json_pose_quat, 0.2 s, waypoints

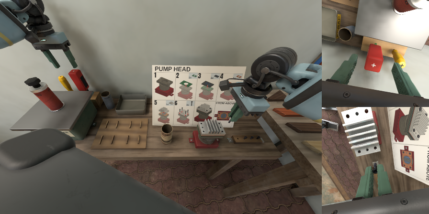R 551 -109 952, 1 0 -100, 91 41 1, 10. L 461 615 1052, 1 0 -100, -43 90 0, 68. Base. Head 24 47. Camera 192 32 1296, 62 28 -73, 41 -91 0
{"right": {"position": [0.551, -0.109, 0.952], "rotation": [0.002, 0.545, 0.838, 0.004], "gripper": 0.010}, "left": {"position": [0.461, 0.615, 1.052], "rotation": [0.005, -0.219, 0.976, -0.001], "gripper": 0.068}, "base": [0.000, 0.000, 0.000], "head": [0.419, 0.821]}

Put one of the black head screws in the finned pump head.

{"right": {"position": [0.544, -0.083, 0.958], "rotation": [0.001, 0.545, 0.838, 0.006], "gripper": 0.000}, "left": {"position": [0.462, 0.615, 1.051]}, "head": [0.406, 0.810]}
